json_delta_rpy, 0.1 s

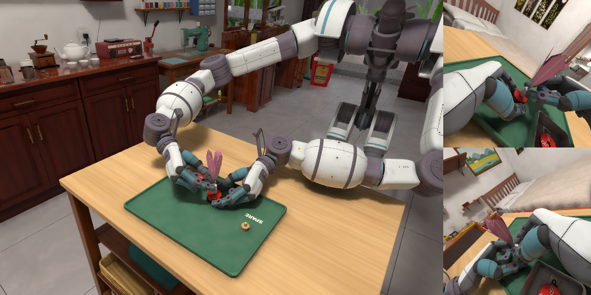R 808 -277 65, -31 83 -46, 94 34 -2, 0, tips 21 44 152, 24 74 154, 9 56 79. L 800 -258 19, 57 -69 -45, -77 -64 -1, 20, tips 25 -29 153, 24 -84 155, 9 -56 78. Camera 1335 80 548, -74 -46 -50, -54 84 3

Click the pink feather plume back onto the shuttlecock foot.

{"right": {"position": {"x": 0.0, "y": 0.1, "z": -0.5}, "thumb": {"thumb_x": -0.1, "thumb_y": -3.5, "thumb_z": 1.0}, "index": {"index_x": -0.5, "index_y": 4.1, "index_z": 1.0}}, "left": {"grip": 0.04}}
